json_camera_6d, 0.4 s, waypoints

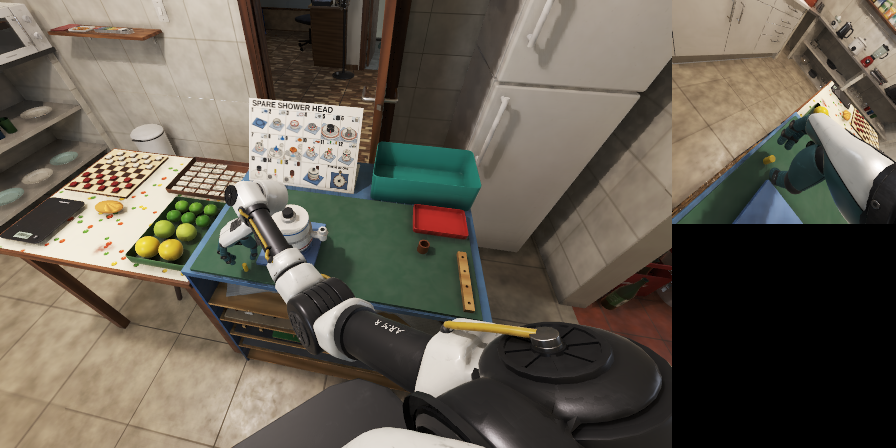R -257 92 766, -1 68 74, -99 12 -11, 37, tips 15 21 124, 24 73 125, 6 73 126, -10 40 66, -22 40 59. Base. Camera 701, 0 -68 -74
{"arm": {"position": [-0.257, 0.092, 0.766], "rotation": [0.163, 0.727, -0.667, -0.987, 0.116, -0.115], "gripper": 0.037, "thumb": [0.015, 0.021, 0.124], "index": [0.024, 0.073, 0.125], "middle": [0.006, 0.073, 0.126], "ring": [-0.010, 0.040, 0.066], "little": [-0.022, 0.040, 0.059]}, "base": [0.000, 0.000, 0.000]}

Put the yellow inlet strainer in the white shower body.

{"arm": {"position": [-0.258, 0.101, 0.775], "rotation": [0.160, 0.730, -0.665, -0.987, 0.112, -0.114], "gripper": 0.037, "thumb": [0.015, 0.021, 0.124], "index": [0.024, 0.073, 0.125], "middle": [0.006, 0.073, 0.126], "ring": [-0.010, 0.040, 0.066], "little": [-0.021, 0.040, 0.059]}, "base": [0.000, 0.000, 0.000]}
